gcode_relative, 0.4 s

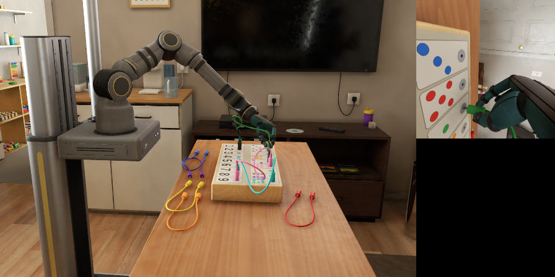R 591 56 88, 12 -69 -71, 98 17 0, 1, tips 13 30 104, 19 49 106, 6 38 52. Base. Camera 520 -1268 465, -10 96 -26, 99 11 0

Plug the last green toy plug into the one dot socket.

G91 G1 X-1.7 Y-0.7 Z-8.3 A0.0 B0.0 C0.0 S0.0
M100 (thumb) 1.3 6.0 -4.1
M100 (index) 1.8 -5.9 -5.1
